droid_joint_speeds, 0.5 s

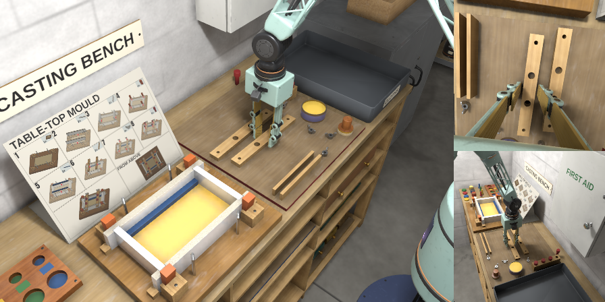R joints -9 36 119 0 24 101, 680 100 40, 0 0 -100, 100 -3 0, 49. Torso joints 131. Camera 85 977 996, 47 -54 -70, -76 -65 0

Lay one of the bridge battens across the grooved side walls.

[0.00, 0.00, 0.00, 0.00, 0.00, 0.00, 0.83, 0.000]
